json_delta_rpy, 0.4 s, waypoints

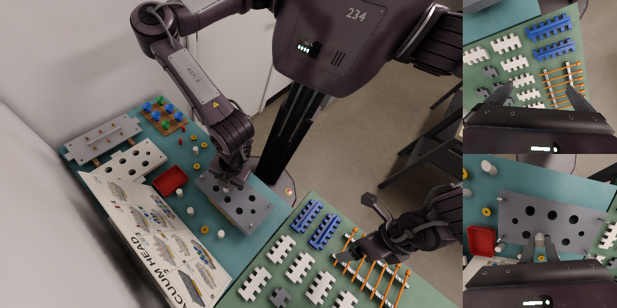R 423 -59 125, 0 0 -100, -7 100 0, 20. L 401 331 182, 0 0 -100, -82 58 0, 110. Base. Camera 690 57 740, -51 -23 -83, -53 84 9

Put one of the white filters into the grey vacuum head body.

{"right": {"position": {"x": 22.6, "y": 67.4, "z": 0.0}, "rotation": {"roll": -0.1, "pitch": -0.2, "yaw": 0.9}, "grip": 0.00}, "left": {"position": {"x": 0.1, "y": -0.6, "z": -0.2}}, "base": {"forward": -0.3, "left": 0.3, "turn_left": 0.0}}
